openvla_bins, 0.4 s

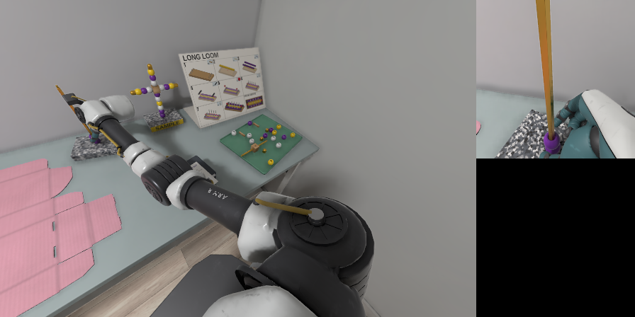R -551 -90 616, -60 71 36, -50 -69 52, 23, tips 15 20 125, 15 73 126, 6 43 74, -10 40 66, -21 39 59. Base. Head -51 43. Camera 534, 12 -66 -75

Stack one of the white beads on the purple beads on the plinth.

144 119 131 127 130 129 61 128 128 128 128 128 128 128 128 128 128 128 128 128 128 128 128 128 128 128 128
